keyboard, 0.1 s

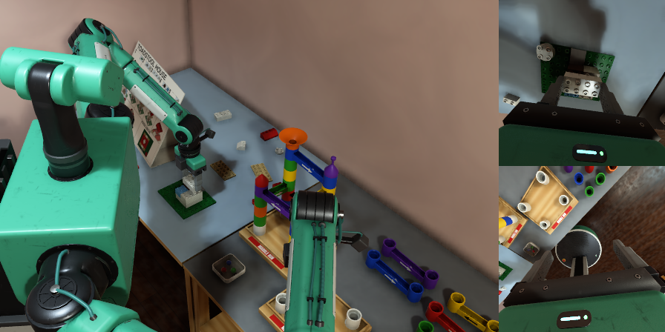R 124 866 645, 0 100 0, 8 0 -100, 110. L -162 1159 1266, 0 100 0, 62 0 -79, 62. Base. Camera 1234, 1 65 76, 100 -2 0

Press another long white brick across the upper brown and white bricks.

L> f2 x10
